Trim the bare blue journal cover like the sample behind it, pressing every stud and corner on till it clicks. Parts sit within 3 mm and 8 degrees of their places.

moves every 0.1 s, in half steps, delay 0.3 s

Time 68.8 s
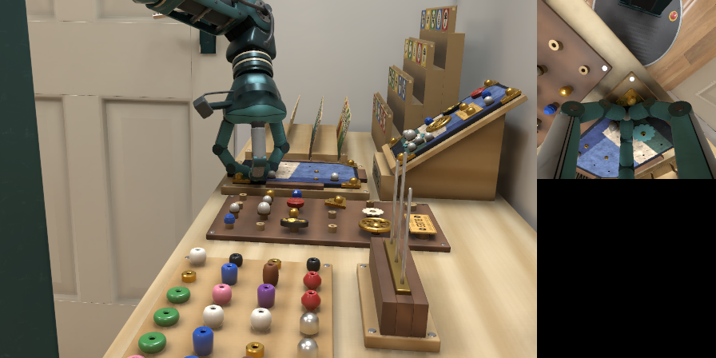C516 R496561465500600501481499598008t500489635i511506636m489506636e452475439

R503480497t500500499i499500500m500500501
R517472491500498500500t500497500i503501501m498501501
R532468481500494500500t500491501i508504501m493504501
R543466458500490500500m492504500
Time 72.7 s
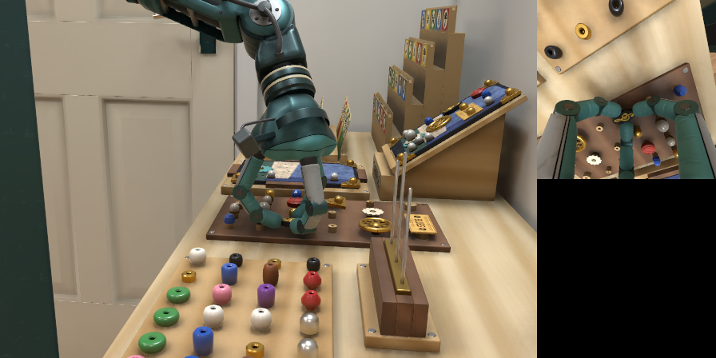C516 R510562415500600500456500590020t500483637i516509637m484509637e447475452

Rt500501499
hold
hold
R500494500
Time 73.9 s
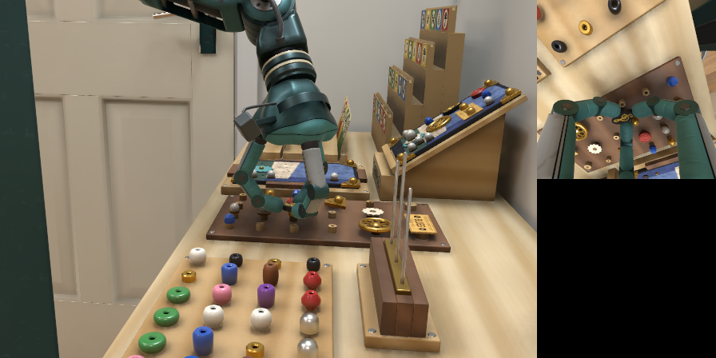C516 R510558419500600500456500590020t500482636i516509636m484509636e445474452

R511494596m501498499
R512498597
R512498597
R512500597m501498499
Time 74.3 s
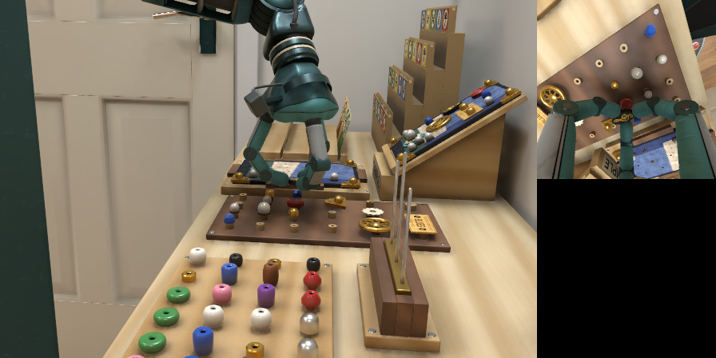C516 R512555437500600499457501590020t500482636i516509636m484509636e443474446

R511502599m501498499
R511506599504502501500m501498499
R511506593m501498499
R510508582m501498499
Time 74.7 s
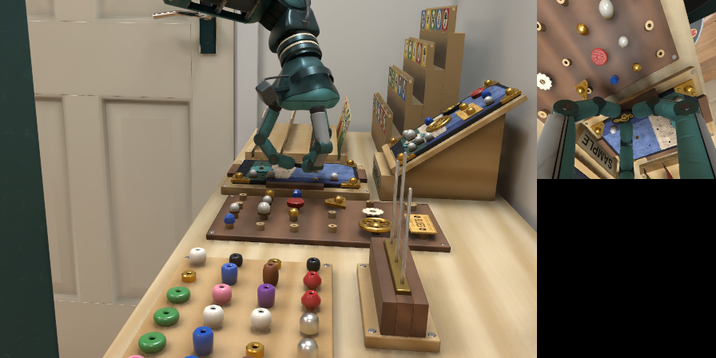C516 R515555457501600499457502590020t500482636i516509636m484509635e451475443

R507508568i499499500m501498500
R504508548i499499500m501498500
R502508532i499498500m501498499
R502506518i499498499m501498499
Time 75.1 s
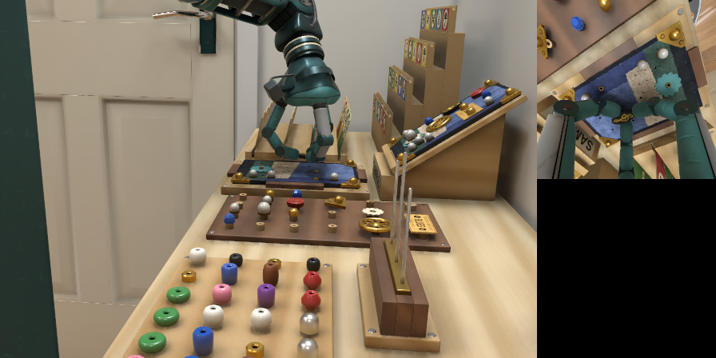C516 R517556476501600500457500590020t500482636i516509636m484509636e462476450

R503504508i499498499m501498499
Ri499498499m501498499
Ri499498499m501498499
Ri499498499m501498499
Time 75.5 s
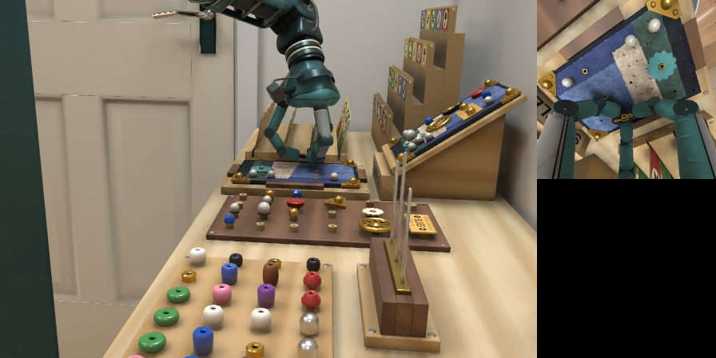C516 R517558483500600500457500590020t500482636i516509636m484509636e467475454

Ri499498499m501498499
Ri499498499m501498499
Ri499498499m501498499
Ri500498499m501498499
Ri500498499m501498499
R500502500i500498499m501498499
R497506500499492501500i499498500m501498499
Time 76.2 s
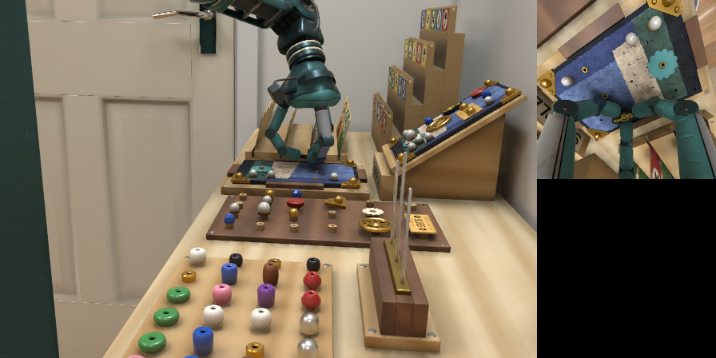C516 R517558483500600501457500590020t500482636i516509636m484509636e467475455

R497510500499486501500i499498500m501498499
R500510500500490500500i499498500m501498499
R500508500i499498499m501498499
R500508500i499498499m501498499
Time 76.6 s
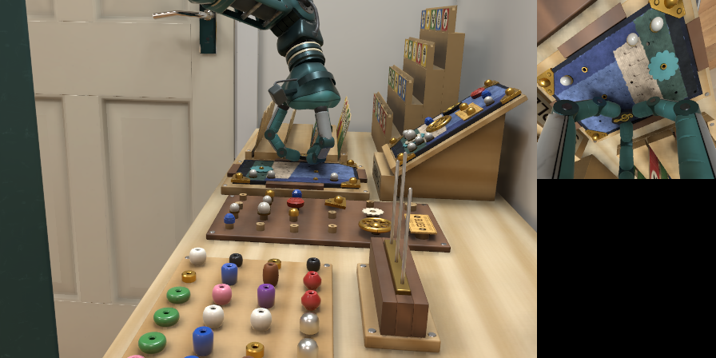C516 R517559483500600500454500589020t500482636i516509636m484509636e467475455

R500506500i499498499m501498499
Ri500498499m501498499
Ri500498499m501498499
Ri499498499m501498499
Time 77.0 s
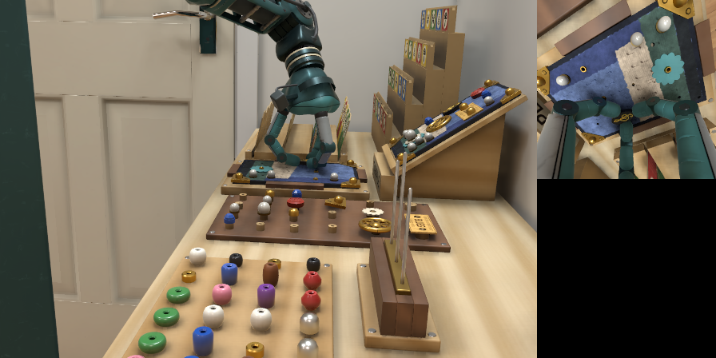C516 R517561483500600500452500587020t500482636i516509636m484509636e467475455

Ri499498499m501498499
Ri499498499m501498499
Ri499498499m501498499
Ri499498499m501498499
Ri499498499m501498499
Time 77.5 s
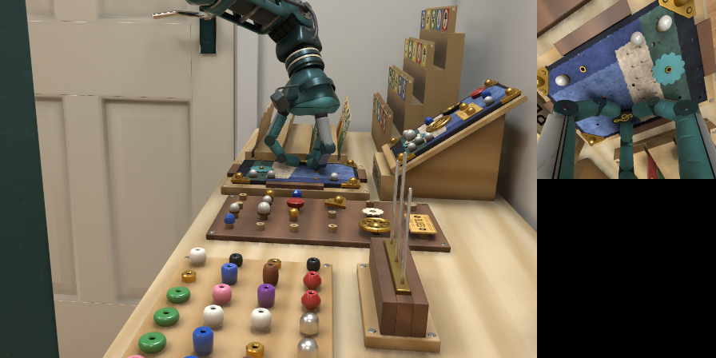C516 R517561483500600500452500587020t500482636i516509636m484509636e467475455

Ri500499499m501499499
Ri500499500m500499500
Rt500499500i501500500m499500500
Rt500498500i501501500m499501500
Rt500497500i502501500m498501500
Ri502501500
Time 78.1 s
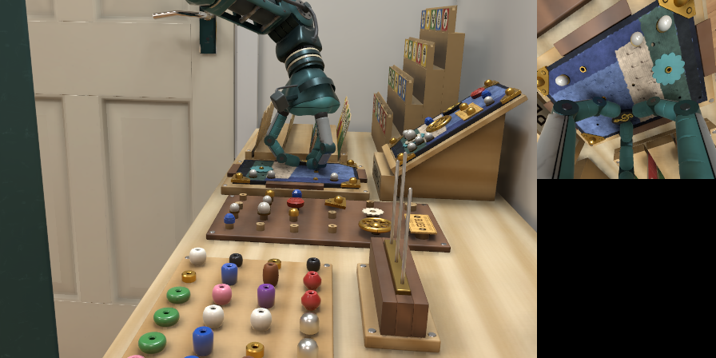C516 R517561483500600500452500587021t500482636i516509636m484509636e467475455

hold
R500496500
R500490500m499501500
R506488500
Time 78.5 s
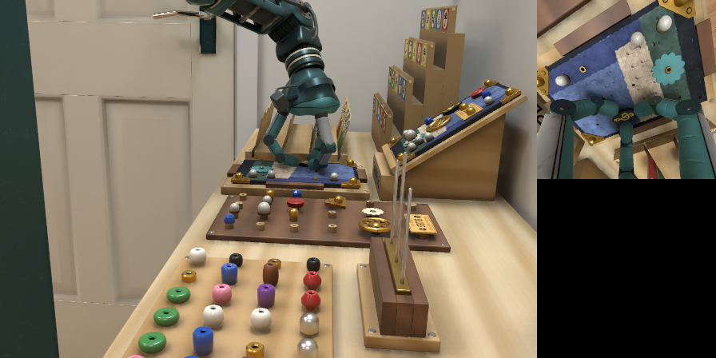C516 R517561483500600500452500587025t500479636i518510636m482510636e467475455

R510488501
hold
R503498500
hold
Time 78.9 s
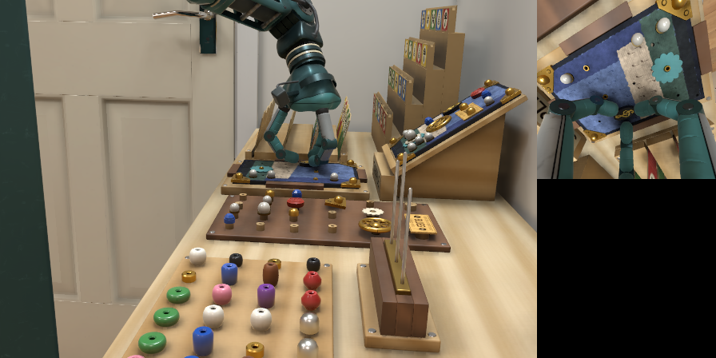C516 R518559483500600500452500587027t500478636i518511636m481511636e467475455

Rt500505500i496498500m504498500
hold
Ri496498500m504498500
Rt500503500i496498500m504498500
Rt500503500i496498500m504498500
